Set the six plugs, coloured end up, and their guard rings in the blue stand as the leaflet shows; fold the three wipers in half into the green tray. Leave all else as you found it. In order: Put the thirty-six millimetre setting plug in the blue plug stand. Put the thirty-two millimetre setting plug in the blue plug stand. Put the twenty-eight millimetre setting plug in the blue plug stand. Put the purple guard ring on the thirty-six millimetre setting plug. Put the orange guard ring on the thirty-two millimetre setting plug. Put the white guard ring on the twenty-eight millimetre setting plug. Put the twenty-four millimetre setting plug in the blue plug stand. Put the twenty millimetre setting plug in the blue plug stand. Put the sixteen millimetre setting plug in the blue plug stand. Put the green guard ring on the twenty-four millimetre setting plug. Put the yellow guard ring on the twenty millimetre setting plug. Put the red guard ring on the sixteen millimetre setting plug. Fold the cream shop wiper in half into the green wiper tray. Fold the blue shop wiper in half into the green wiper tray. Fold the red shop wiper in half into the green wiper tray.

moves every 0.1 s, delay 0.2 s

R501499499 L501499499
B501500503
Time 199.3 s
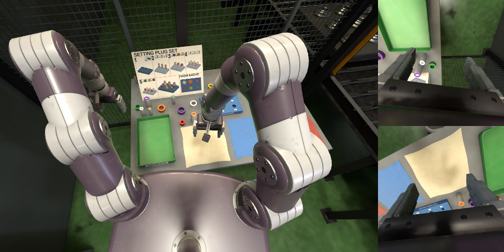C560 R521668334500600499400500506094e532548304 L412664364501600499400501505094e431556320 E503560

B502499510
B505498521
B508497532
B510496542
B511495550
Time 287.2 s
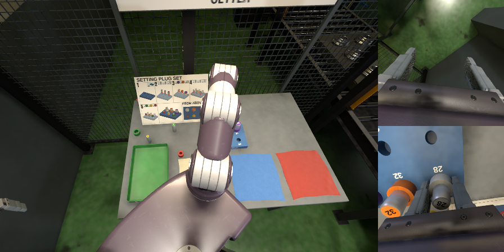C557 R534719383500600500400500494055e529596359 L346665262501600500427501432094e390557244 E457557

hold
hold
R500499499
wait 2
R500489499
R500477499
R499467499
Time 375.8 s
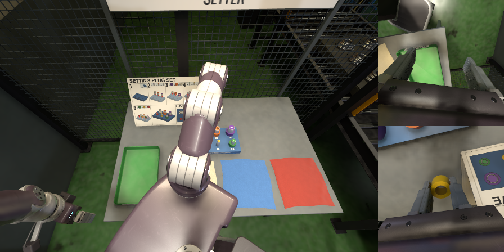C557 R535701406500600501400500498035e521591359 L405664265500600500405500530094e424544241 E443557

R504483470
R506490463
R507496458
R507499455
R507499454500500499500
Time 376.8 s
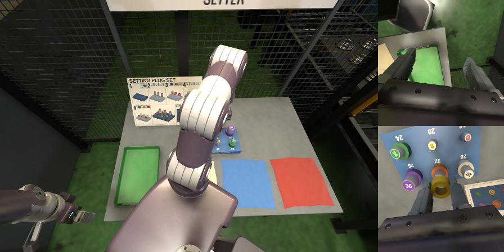C557 R540692368500600501400500498035e527570340 L405664265500600500405500530094e424544241 E443557

R502507483
R501505493
hold
hold
hold
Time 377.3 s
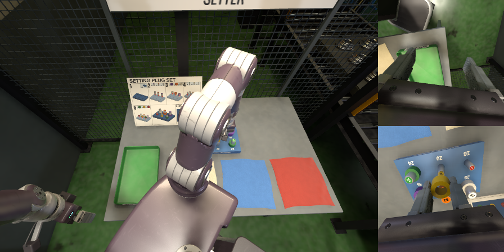C557 R542694357500600501400500498035e529570337 L405664266500600500405500530094e424544241 E443557

R500500498500499500500
R500502499
R499504500
R499505500
R500505499
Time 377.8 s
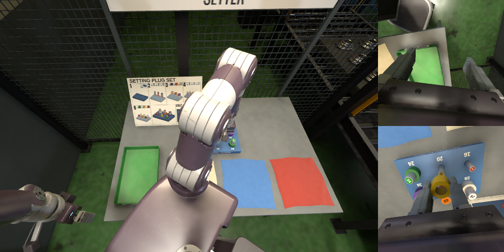C557 R542695357500600500400500497035e529571338 L405664266500600500405500530094e424544241 E443557

R500504499
R500504499
R500504499
R500505499
R499505499
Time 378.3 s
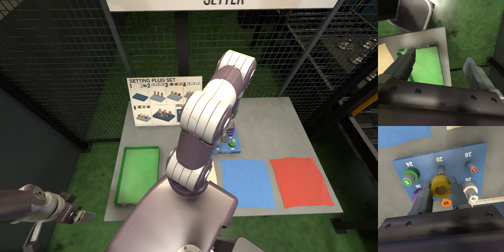C557 R542698357500600500400500497035e530573339 L405664265500600500405500530094e424544241 E443557

R499504499
R500504499
R500505499
R500505499
R500504499
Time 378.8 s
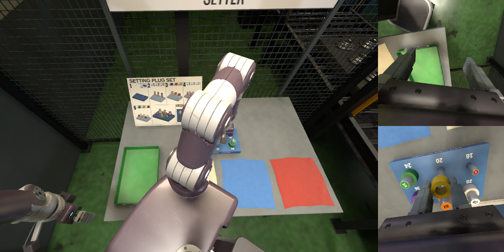C557 R542701357500600500400500497035e531576340 L405664265500600500405500530094e424544241 E443557

R500504499
R500505499
R499505499
R499504499
R500504499
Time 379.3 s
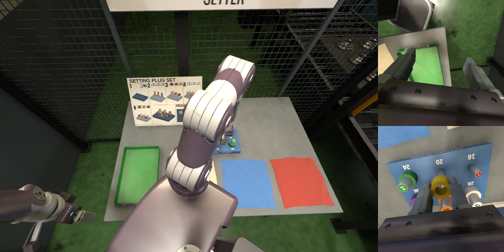C557 R542704357500600500400500497035e531579341 L405664265500600500405500530094e424544241 E443557

R500505499
R500505499
R500504499
R500504499
R499505499
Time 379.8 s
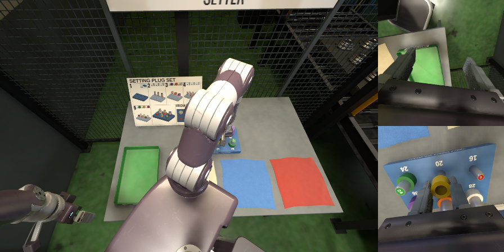C557 R542707357500600500400500497035e532582342 L405664265500600500405500530094e424544241 E443557

R499505499
R500504499
R500504499
R500505499
R500505499
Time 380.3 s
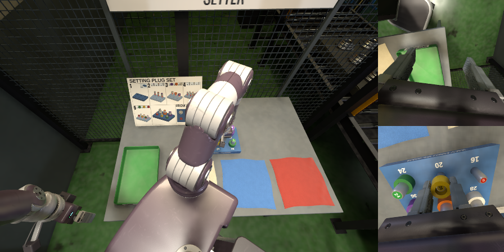C557 R542710357500600500400500497035e533584343 L405664265500600500405500530094e424544241 E443557

R500504500
R500504499
R500505499
R500505499
R500504499
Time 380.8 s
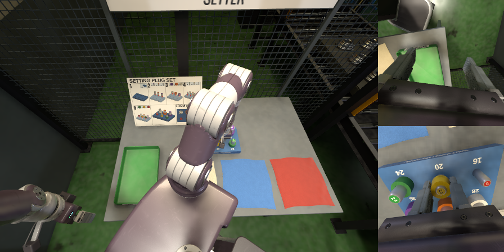C557 R542713357500600500400500497035e533587344 L405664265500600500405500530094e424544241 E443557

R500504499
R500505499
R500505500
R500504499
R500504499
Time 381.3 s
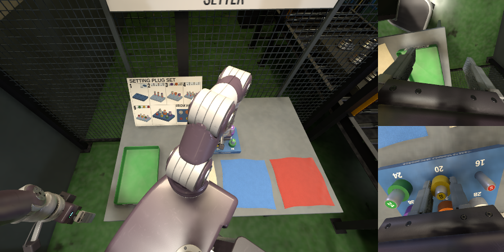C557 R542716357500600500400500497035e534590345 L405664265500600500405500530094e424544241 E443557

R500505499
R500505500
R500499499
hold
hold
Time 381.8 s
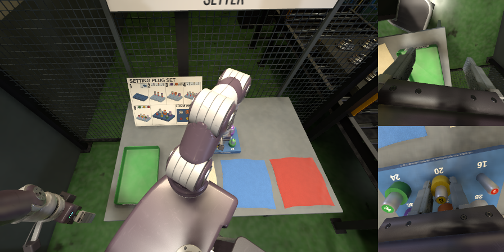C557 R542718358500600500400500497035e534592346 L405664266500600500405500530094e424544242 E443557

hold
hold
hold
R500499500500500500515
R500499500499500500513
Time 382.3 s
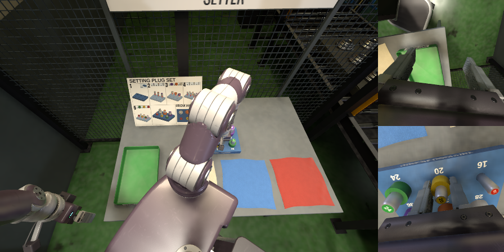C557 R542718357500600500400500497035e534591345 L405664265500600500405500530094e424544241 E443557

hold
hold
hold
hold
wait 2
R499489499
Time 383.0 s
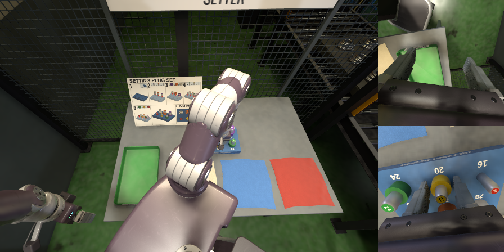C557 R542718357500600500400500497048e534591345 L405664265500600500405500530094e424544241 E443557

R499477498
R498466498
R495461497
R486467495
R476478492
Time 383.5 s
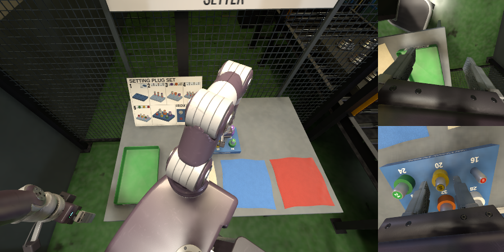C557 R541705357500600500400500497048e531579342 L405664265500600500405500530094e424544241 E443557

R465490490
R458497489
R455500488e469498498 Le500500501
R454501487e467500496
R453501486501501501500e467499500
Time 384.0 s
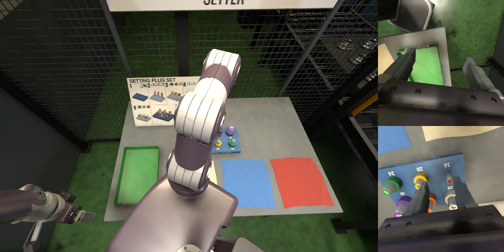C557 R523699353501600500400501497048e517573340 L405664265500600500405500530094e424544241 E443557

R454500486e465499501
R455500486e464500495 Le500500501
R455501487e462502487 Le500500501
R455501488e463503482 Le499500502
R456503489
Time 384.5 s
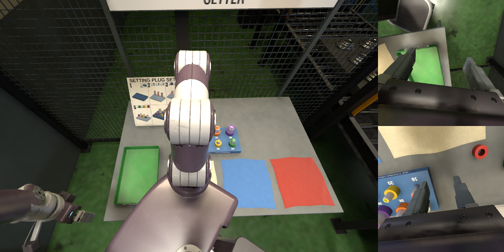C557 R498699346501600501400501498048e498572339 L405663266500600500405500530094e424543241 E443557

R459510489
R463517490
R472518493
R482514495
R491507498
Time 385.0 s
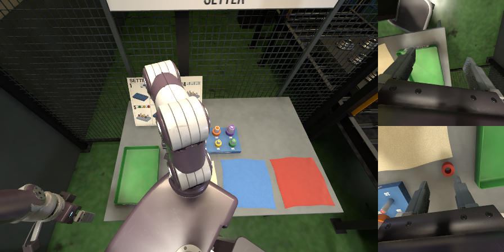C557 R479707341501600500400501498048e481579335 L405664266500600500405500530094e425544241 E443557

hold
hold
hold
R500505500
R501511500500500501500
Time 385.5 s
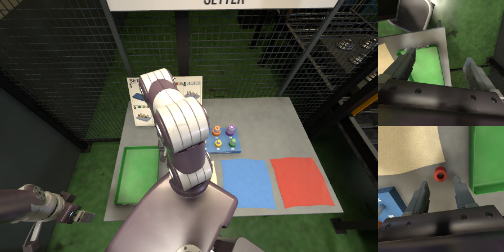C557 R477709341500600500400500498048e480582333 L405664266500600500405500530094e424544241 E443557

R501518500
R501521500
R501523500
R501523500
R500518500
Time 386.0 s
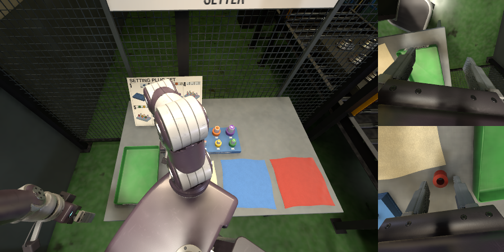C557 R477719341500600500400500498048e481592332 L405664266500600500405500530094e424544241 E443557

R500511500
R500505499
hold
hold
hold
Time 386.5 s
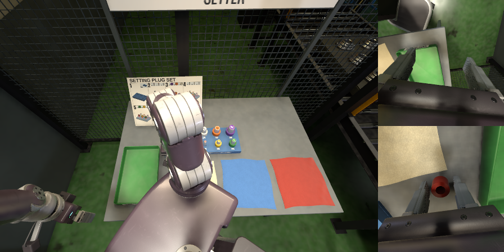C557 R477725341500600500400500498048e481598332 L405664266500600500405500530094e425544241 E443557

R501499499500500500460
R501499499500500500460
R500499499500500500467
R500499499
hold
